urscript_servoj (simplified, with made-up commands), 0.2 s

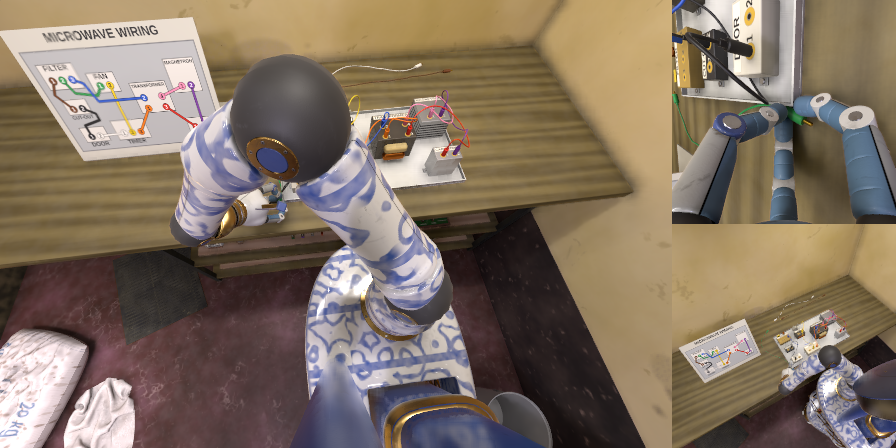R joints -53 29 18 120 -58 67 -32, 351 255 869, 57 -44 -70, -55 42 -72, 6, tips 0 -5 146, 17 9 146, -8 4 146. Torso joints 454. Base. Head -7 66. Camera -1 144 1455, 41 -5 -91, -12 -99 0
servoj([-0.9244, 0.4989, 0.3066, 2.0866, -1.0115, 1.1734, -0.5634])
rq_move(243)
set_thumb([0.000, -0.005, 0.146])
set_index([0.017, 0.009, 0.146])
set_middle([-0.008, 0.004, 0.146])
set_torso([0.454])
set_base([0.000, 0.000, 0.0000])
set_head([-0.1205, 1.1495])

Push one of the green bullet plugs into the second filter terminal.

servoj([-0.9313, 0.5372, 0.3102, 2.0122, -1.0242, 1.1859, -0.6093])
rq_move(255)
set_thumb([0.000, 0.000, 0.144])
set_index([0.012, 0.007, 0.143])
set_middle([-0.001, 0.001, 0.143])
set_base([0.000, 0.000, 0.0001])
